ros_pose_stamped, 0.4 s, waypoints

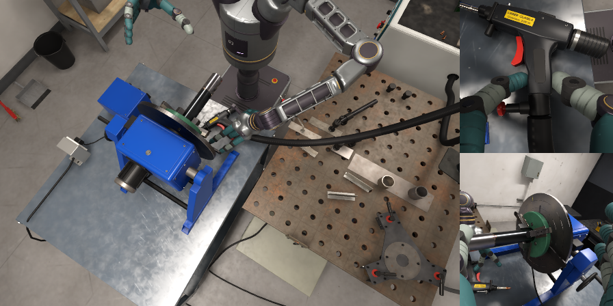R 580 -82 1478, 61 79 -7, 76 -55 36, 202, tips 0 -119 232, 37 116 235, 0 116 235, -37 116 235. L 596 244 972, 1 -54 -84, -99 8 -7, 33, tips 0 37 231, 37 -142 224, 0 -24 233, -37 -143 224. Camera 1091 591 2332, -25 -20 -95, -53 85 -4
right_pose: {position: {x: 0.5797, y: -0.0816, z: 1.4776}, orientation: {x: -0.588, y: -0.437, z: -0.655, w: 0.184}}
right_gripper: {position: 0.2017}
right_thumb: {thumb_x: 0.0000, thumb_y: -0.1191, thumb_z: 0.2321}
right_index: {index_x: 0.0368, index_y: 0.1164, index_z: 0.2347}
right_middle: {middle_x: 0.0000, middle_y: 0.1164, middle_z: 0.2347}
right_ring: {ring_x: -0.0368, ring_y: 0.1164, ring_z: 0.2347}
left_pose: {position: {x: 0.5956, y: 0.2445, z: 0.9725}, orientation: {x: 0.642, y: -0.712, z: 0.216, w: 0.185}}
left_gripper: {position: 0.0326}
left_thumb: {thumb_x: 0.0000, thumb_y: 0.0365, thumb_z: 0.2311}
left_index: {index_x: 0.0368, index_y: -0.1416, index_z: 0.2244}
left_middle: {middle_x: 0.0000, middle_y: -0.0243, middle_z: 0.2335}
left_ring: {ring_x: -0.0368, ring_y: -0.1429, ring_z: 0.2238}

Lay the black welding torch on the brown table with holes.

right_pose: {position: {x: 0.5785, y: -0.0823, z: 1.4779}, orientation: {x: -0.587, y: -0.437, z: -0.656, w: 0.184}}
left_pose: {position: {x: 0.5951, y: 0.2513, z: 1.0414}, orientation: {x: 0.641, y: -0.713, z: 0.217, w: 0.185}}
left_gripper: {position: 0.0176}
left_thumb: {thumb_x: 0.0000, thumb_y: 0.0137, thumb_z: 0.2234}
left_index: {index_x: 0.0369, index_y: -0.1386, index_z: 0.2264}
left_middle: {middle_x: 0.0000, middle_y: 0.0070, middle_z: 0.2198}
left_ring: {ring_x: -0.0369, ring_y: -0.1402, ring_z: 0.2248}
